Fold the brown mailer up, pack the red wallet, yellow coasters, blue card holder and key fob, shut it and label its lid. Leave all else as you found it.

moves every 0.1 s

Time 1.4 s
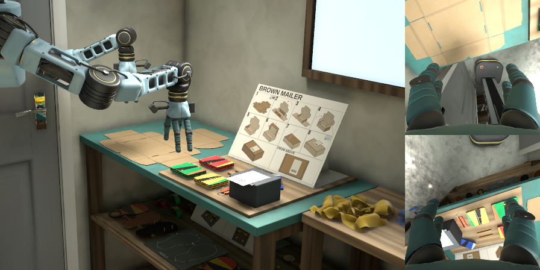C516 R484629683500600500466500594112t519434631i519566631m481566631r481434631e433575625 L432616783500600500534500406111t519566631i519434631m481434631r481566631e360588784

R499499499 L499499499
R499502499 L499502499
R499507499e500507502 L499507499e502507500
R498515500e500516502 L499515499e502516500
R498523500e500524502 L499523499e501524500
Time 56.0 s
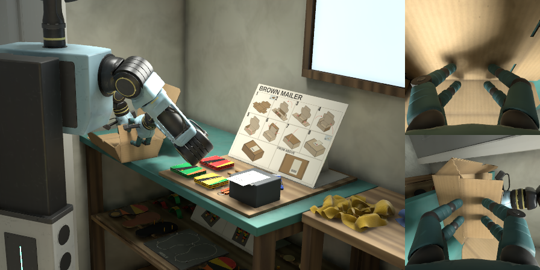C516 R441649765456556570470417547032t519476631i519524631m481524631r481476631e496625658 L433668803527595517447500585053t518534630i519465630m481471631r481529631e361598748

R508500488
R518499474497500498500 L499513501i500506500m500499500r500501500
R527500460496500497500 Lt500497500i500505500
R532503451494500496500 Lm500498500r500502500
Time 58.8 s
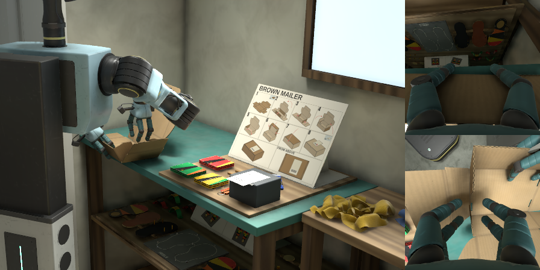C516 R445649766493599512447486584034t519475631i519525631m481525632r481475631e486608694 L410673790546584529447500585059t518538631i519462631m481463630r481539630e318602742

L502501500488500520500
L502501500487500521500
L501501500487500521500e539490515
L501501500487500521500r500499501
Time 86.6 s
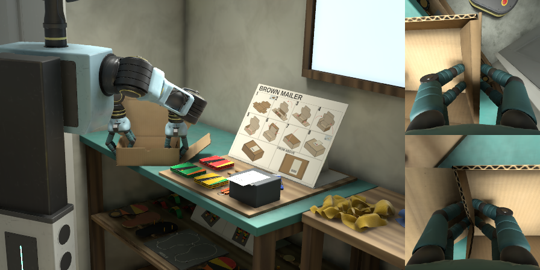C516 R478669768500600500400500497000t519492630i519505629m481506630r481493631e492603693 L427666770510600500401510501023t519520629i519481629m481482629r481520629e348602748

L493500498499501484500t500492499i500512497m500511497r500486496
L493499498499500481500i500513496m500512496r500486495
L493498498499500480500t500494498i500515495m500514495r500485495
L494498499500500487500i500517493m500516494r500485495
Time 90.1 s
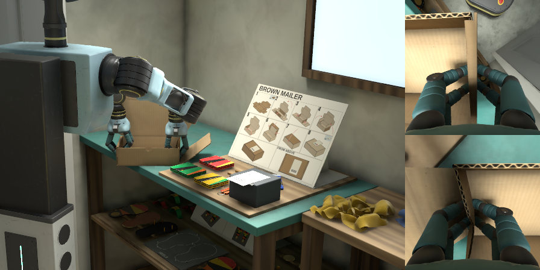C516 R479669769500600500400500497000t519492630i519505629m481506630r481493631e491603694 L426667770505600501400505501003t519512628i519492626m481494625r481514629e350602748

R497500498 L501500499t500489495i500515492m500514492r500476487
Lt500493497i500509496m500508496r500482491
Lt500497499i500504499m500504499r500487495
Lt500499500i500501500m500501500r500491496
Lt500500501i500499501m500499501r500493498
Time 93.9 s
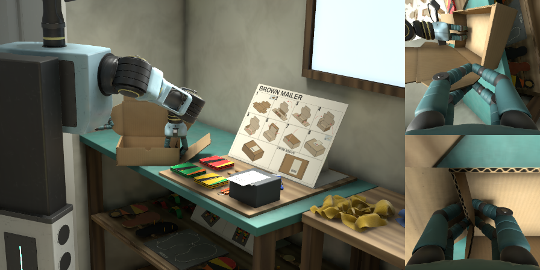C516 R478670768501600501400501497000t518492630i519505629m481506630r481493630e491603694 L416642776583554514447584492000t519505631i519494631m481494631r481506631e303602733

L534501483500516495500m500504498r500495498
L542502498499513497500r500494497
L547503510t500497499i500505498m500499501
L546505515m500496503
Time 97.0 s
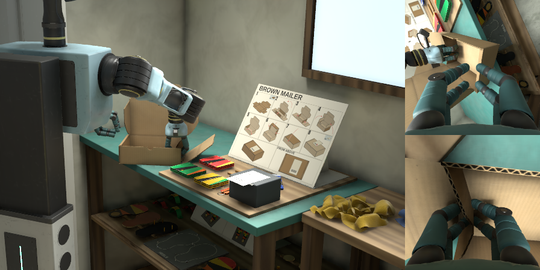C516 R479670769501600501400501498000t519491631i519504629m481504629r481490631e491603694 L422645765571570509429571501011t519514631i519487631m481485630r481514632e309603737

L507505499505498524500t500503500m500497501r500504500e531498520
L507505498505498524500t500503500i500496500m500497501r500503500e534497520
L507505498506498524500m500497500r500503500e538497519
L507506497506498523500t500503500i500497500m500497500r500503500e541497517
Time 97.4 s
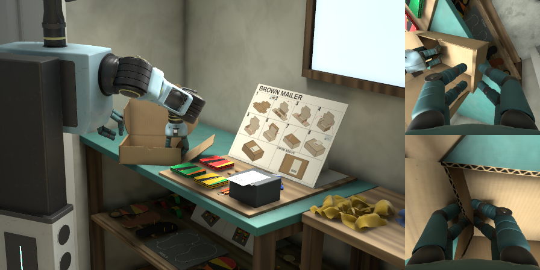C516 R479670769501600501400501498000t519491631i519504629m481504629r481490631e491603694 L423647764548587516412548503018t519517631i519483631m481482631r481518632e320602743

L507506497506498523500i500497500
L507506497505498523500t500502500m500498500r500502500
L507506497505498522500t500502500i500498500
L506505497504498519500
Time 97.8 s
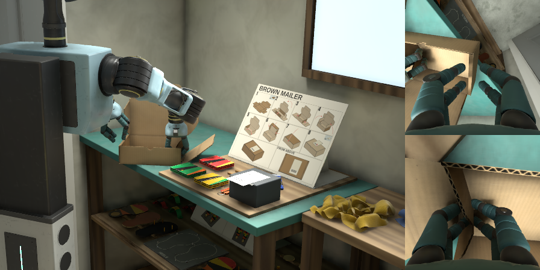C516 R479670769501600501400501498000t519491631i519504629m481504629r481490631e491603694 L425649763522595522403522503024t519520631i519480631m481480631r481520632e335601748

L504503498503499513500m500499500
Lr500501499
L500501500
L499501501
hold
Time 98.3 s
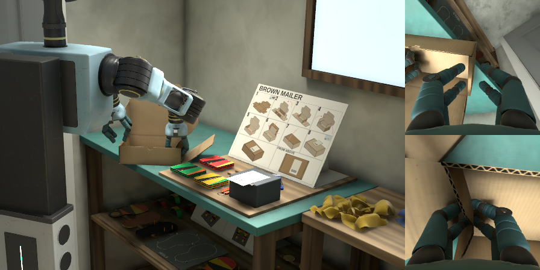C516 R479670769501600501400501498000t519491631i519504629m481504629r481490631e491603694 L426650763514596524401514503025t519521631i519480631m481479631r481521631e342600749

hold
hold
hold
L499501500
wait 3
R496512498 L498498505498500496500t500499500i500503500m500502500r500499500
R496513498 L496496509497501490500t500495499i500508498m500508498r500493499
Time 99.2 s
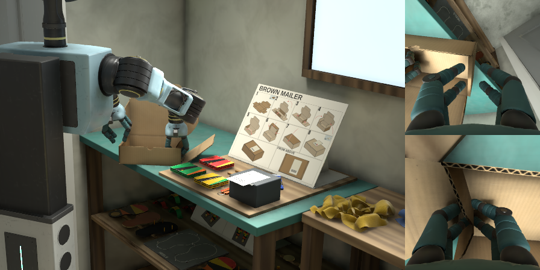C516 R479670769501600501400501498000t519491631i519504629m481504629r481490631e491603694 L426650763515596524401515503024t519521631i519480631m481480631r481521631e341600749

R496514498 L495495512496502484500t500497499i500505498m500505498r500496499
L494495512495503480500t500491497i500513495m500512495r500488496
L494495513494503478500t500498500i500503500m500502500r500498500
L494495513494503478500t500494498i500509497m500508497r500491497
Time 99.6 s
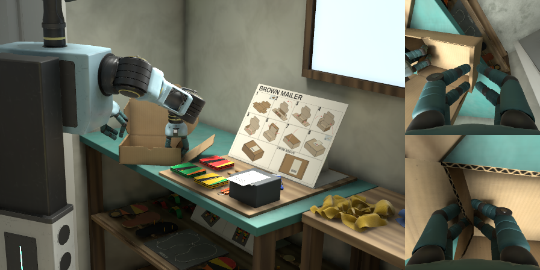C516 R479670769501600501400501498000t519491631i519504629m481504629r481490631e491603694 L424648767536591517407536504007t519513629i519490628m481489628r481512629e329601747

L495494514494503477500t500501501i500498501m500498502r500501501
L495494513494503477500t500494498i500508497m500508497r500491497
L495494513494503477500t500502501i500498501m500498501r500501501
L494495513495503477500t500495498i500508497m500508497r500492497
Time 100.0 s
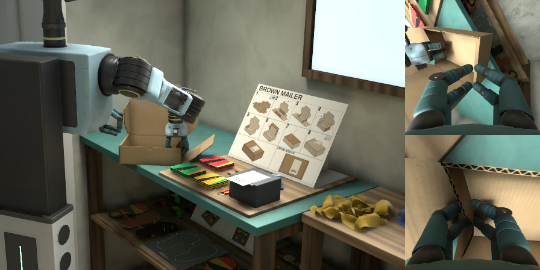C516 R479670769501600501400501498000t519491631i519504629m481504629r481490631e491603694 L423645771560579509420560504001t519511629i519494627m481492628r481508628e318603742

L495495514495502477500t500502501i500497502m500497502r500502502
L496495513494503478500t500495499i500507498m500507498r500492498
L501496511494505479500t500501503i500497504m500498504r500502504
L509497509495506481500t500500502i500498503m500499503r500501503
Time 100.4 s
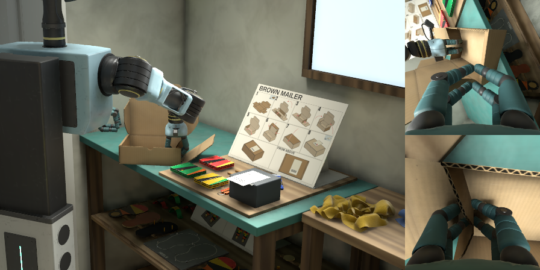C516 R479670769502600501400502498000t519491631i519504629m481504629r481490631e491603694 L422643775580561501439580502000t519510629i519495628m481493629r481506629e312605738

L523499509497507486500t500499502i500499503m500500502r500499502
L535500511499506492500t500496500i500502501m500503500r500496500e534511510
L538500515t500495500m500504500
L534500518t500498499i500503499m500502499r500496498
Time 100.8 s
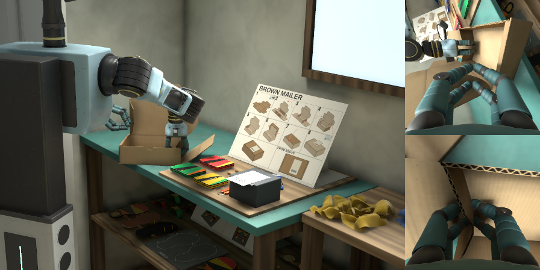C516 R479670769502600501400502498000t519491631i519504629m481504629r481490631e491603694 L432642778587550494450587504000t519508631i519494631m481494631r481507632e322609740

L526500520500500500500t500492496i500513494m500511495r500486494
L519500519t500496498i500506497m500504498r500493497
L513501519t500497499m500504499
L510501518i500505498
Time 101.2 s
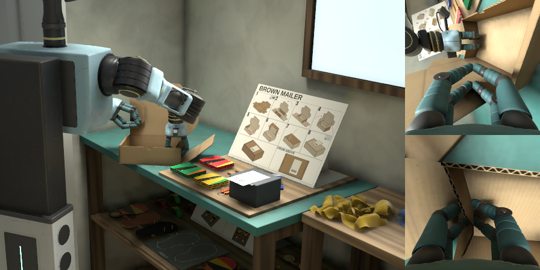C516 R479670769502600501400502498000t519491631i519504629m481504629r481490631e491603694 L440642785587550493451587504000t519507631i519495631m481494631r481506631e332610743

L506501514i500505498
L504500508t500497499r500495498
Lm500504498
hold
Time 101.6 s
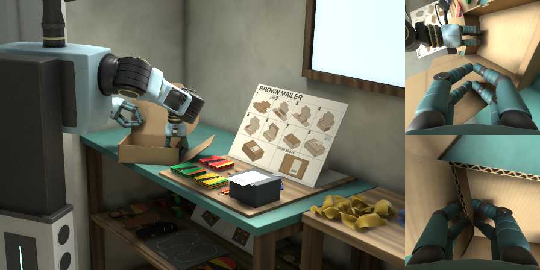C516 R478670769501600501400501498000t519492630i519504629m481504629r481490631e490603694 L441642788587550493450587504000t519507631i519495631m481493631r481506631e335609743

L502501502
Lt500498499
Li500504498
hold
hold
hold
Lr500496498
Lm500503498
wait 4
L501500501
L500500499
L493501490t500498499
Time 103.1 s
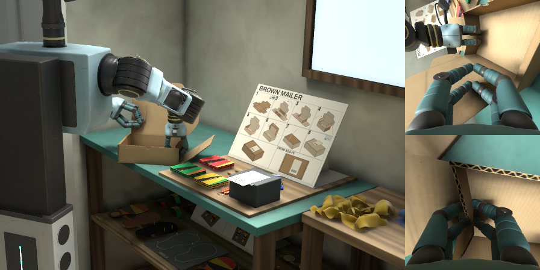C516 R478670769501600501400501498000t519492630i519504629m481504629r481490631e490603694 L441642788586550494450587504000t519507631i519495631m481493630r481506631e335609743

L486501479
L477501471
L472500468
L466500471500499501500e456494487
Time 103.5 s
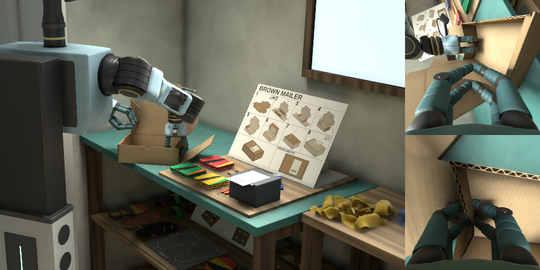C516 R478670769501600501400501498000t519492630i519504629m481504629r481490631e491603694 L435642779587550494450587504000t519508631i519495631m481493630r481506631e324610740

L465501475500498502500i500503498e457489487
L472502482501498507500t500500499i500501499m500501499r500498499
L484504489503498512500t500504500i500496500m500496500r500504500
L496505494505499517500t500506501i500493501m500494501r500507501
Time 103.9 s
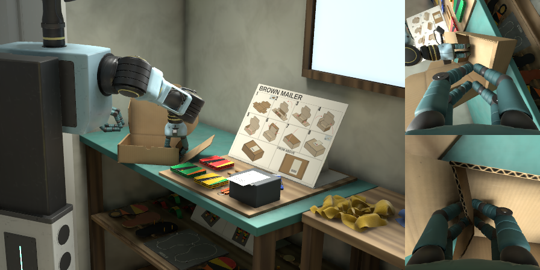C516 R478670769501600501400501498000t519492630i519504629m481504629r481490631e490603694 L424643773583556498444583504000t519509630i519494630m481492630r481507631e312605737

L504506497506499520500t500506501i500491501m500493501r500509501
L507506498507500522500i500494500r500506500
L508505499508499523500t500504500i500495500m500495501r500505500
L508505499508499523500t500502500m500497500
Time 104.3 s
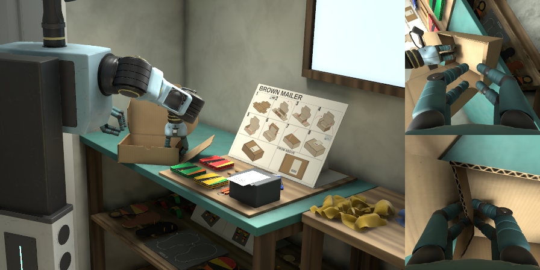C516 R478670769501600501400501498000t519492630i519504629m481504629r481490631e490603694 L425645772566575504425566510013t519515631i519486631m481485631r481515631e318602742

L509505500508499523500t500503500i500496500m500497500r500503500
L509506500508499522500
L509506500508499522500t500503500i500497500m500497500r500503500
L509506499508499522500
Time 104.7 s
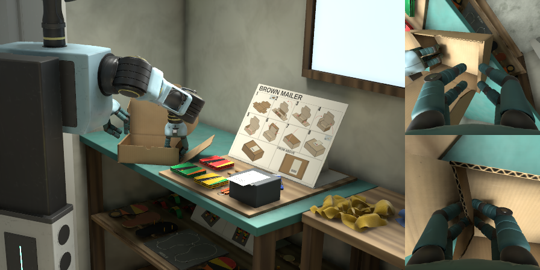C516 R478670769501600501400501498000t519492630i519504629m481504629r481490631e490603694 L428648772544589513411542514020t519518631i519482631m481482631r481518631e329600748

L509506499508499522500t500502500i500497500m500497500r500503500
L508505499507500520500i500498500
L506504499505500517500t500501500
L504503499503500511500
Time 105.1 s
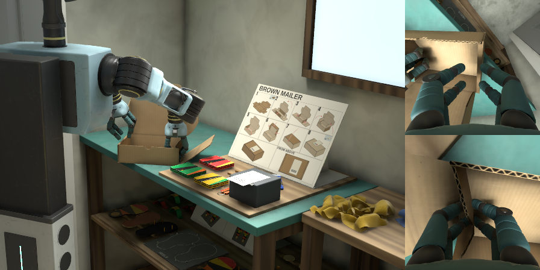C516 R478670769501600501400501498000t519492630i519504629m481504629r481490631e490603694 L430649771521596521403518516024t519520631i519480631m481480631r481520631e343597750

hold
hold
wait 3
L501501500
L502501500
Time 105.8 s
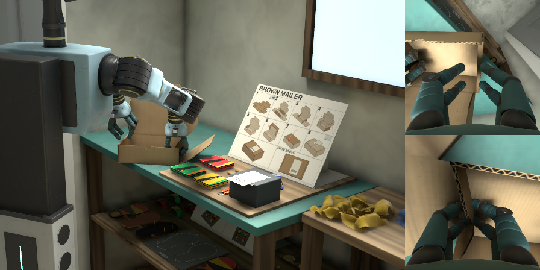C516 R478670769501600501400501498000t519492630i519504629m481504629r481490631e491603694 L430650771517596522402513516024t519520631i519479631m481479631r481521631e345597751

hold
hold
hold
L496510502
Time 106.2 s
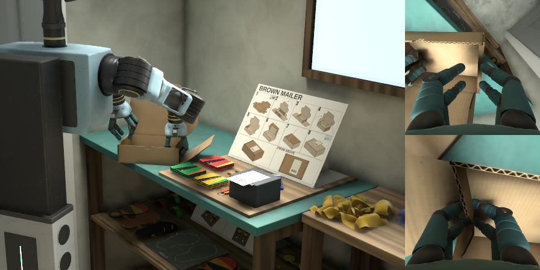C516 R478670769501600501400501498000t519492630i519504629m481504629r481490631e491603694 L431650771517596522402513516024t519520631i519479631m481479631r481521631e346597750

L493521503500501500500t500498499i500502499m500502499r500498499
L493536503t500499500i500501500m500501500r500499500
L496543502t500499500m500501500r500499500
L499537501t500495499i500508498m500508498r500492498
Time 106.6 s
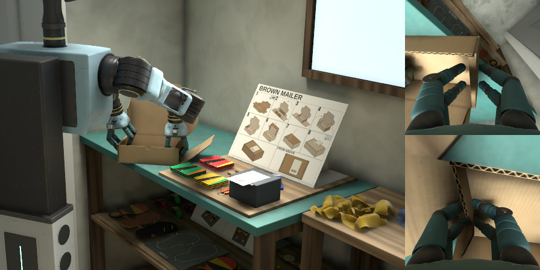C516 R478670769501600501400501498000t519492630i519504629m481504629r481490631e491603694 L428662772517596521402513517022t519519631i519481631m481481631r481519631e344601749

L500525500t500489496i500517494m500517494r500483494
R498512497 Lt500495500i500504500m500504500r500495500
R498510497 L501505500t500503501i500501502m500501502r500503501
R498506497 Lt500499500i500502500m500502500r500496499
